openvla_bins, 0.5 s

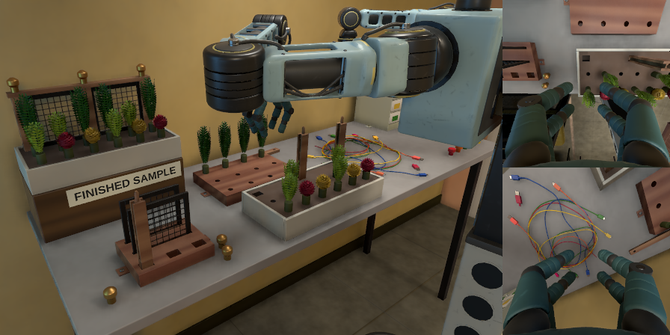R 308 -268 1311, 0 91 41, -99 5 -11, 32, tips 19 -24 131, 19 24 131, -19 24 131, -19 -24 131. L 40 -95 932, 0 91 42, 80 -25 54, 36, tips 19 26 131, 19 -26 131, -19 -26 131, -19 26 131. Base. Camera 552, 0 -91 -41

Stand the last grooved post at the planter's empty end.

128 128 128 128 128 128 73 128 128 128 128 128 128 128 128 128 128 128 128 59 156 66 128 128 128 81 128 128 128 128 128 128 128 128 128 128 128 128 128 128 128
